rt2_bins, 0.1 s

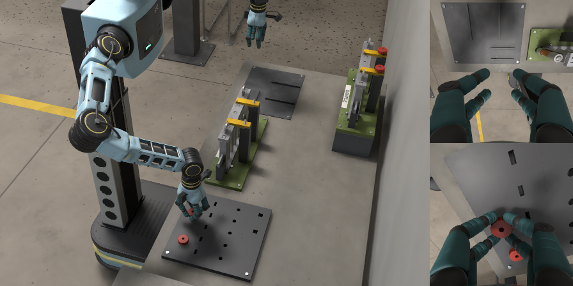R 387 -375 40, 0 0 -100, 94 -34 0, 6, tips 19 -12 130, 19 10 129, -19 13 130, -19 -9 129. L 400 320 264, 0 0 -100, 0 -100 0, 33, tips 19 24 131, 19 -25 131, -19 -24 131, -19 24 131. Base. Camera 779 -1359 1319, -23 70 -68, 95 31 0

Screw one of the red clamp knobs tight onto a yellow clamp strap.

0 129 131 138 128 128 130 255 128 128 128 128 128 128 128 128 128 128 128 128 128 128 128 128 128 128 181 128 128 128 128 128 128 128 128 128 128 128 128 128 128 128
